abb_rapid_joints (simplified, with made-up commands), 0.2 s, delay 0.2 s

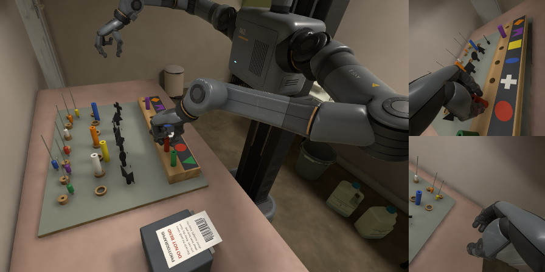R joints 27 96 -21 102 -98 59 -153, 558 -368 1021, 0 1 -100, 99 -10 0, 34, tips 16 21 123, 26 72 124, 6 73 125, -13 40 67. L joints 38 81 -56 138 53 -45 30, 473 126 908, 5 -1 -100, -69 72 -4, 13, tips 17 -30 123, 25 -59 124, 6 -60 125, -14 -43 56. Torso joints 625. Base. Camera 621 606 1315, -40 -69 -60, -90 43 10
T_ROB_R: MoveAbsJ [27.2,95.7,-21.3,101.6,-97.9,59.3,-152.7], v10, fine, tool0;
T_ROB_R: g_MoveTo 34.5;
T_ROB_R: Set_thumb [16.5,21.5,123.2];
T_ROB_R: Set_index [25.8,72.2,124.4];
T_ROB_R: Set_middle [5.6,72.7,124.7];
T_ROB_R: Set_ring [-13.1,40.1,66.7];
T_ROB_L: MoveAbsJ [38.2,80.8,-55.6,138.3,52.7,-44.9,29.6], v10, fine, tool0;
T_ROB_L: g_MoveTo 12.7;
T_ROB_L: Set_thumb [16.7,-30.3,122.9];
T_ROB_L: Set_index [24.6,-59.0,124.3];
T_ROB_L: Set_middle [5.6,-60.0,124.5];
T_ROB_L: Set_ring [-13.6,-42.9,55.9];
Set_torso [625.3];
Set_base [0.0,0.0,0.0];

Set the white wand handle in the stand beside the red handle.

T_ROB_R: g_MoveTo 34.8;
T_ROB_R: Set_thumb [16.6,21.1,123.3];
T_ROB_R: Set_index [25.6,72.5,124.4];
T_ROB_R: Set_middle [5.6,72.9,124.7];
T_ROB_R: Set_ring [-13.1,40.1,66.8];
T_ROB_L: MoveAbsJ [38.6,81.1,-55.3,138.6,53.5,-45.1,29.6], v20, fine, tool0;
T_ROB_L: g_MoveTo 26.1;
T_ROB_L: Set_thumb [16.7,-24.8,123.4];
T_ROB_L: Set_index [25.3,-68.2,124.4];
T_ROB_L: Set_middle [5.6,-67.9,124.6];
T_ROB_L: Set_ring [-13.4,-39.9,64.7];
